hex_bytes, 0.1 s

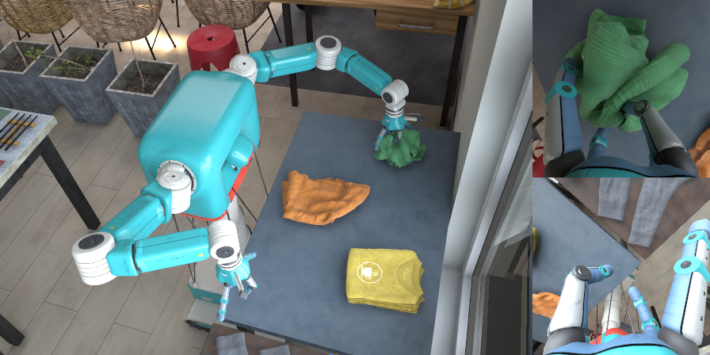R -203 1128 647, 1 100 0, -92 1 40, 34, tips 0 -24 123, 96 0 109, 0 24 123, -96 0 109. L 315 1310 1319, 5 100 -3, 42 -5 -90, 1, tips 0 3 123, 76 0 122, 0 -12 125, -76 0 122. Base. Camera 1369, -9 74 67, 99 12 0

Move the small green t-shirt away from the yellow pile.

800800800800800800BB3800800800800800800800800800800800800800800800800800800FF980085E8588218007EC8007AF8787DF8007EC800800800
